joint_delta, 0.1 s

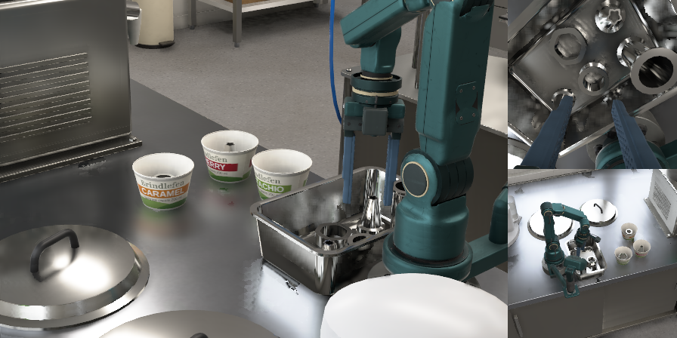R joints 3 -7 132 5 61 -144, 141 -30 109, -9 9 -99, -67 -74 0, 46. Camera -610 762 640, 72 -56 -42, -61 -79 2

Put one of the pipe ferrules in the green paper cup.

R500523531500446495515
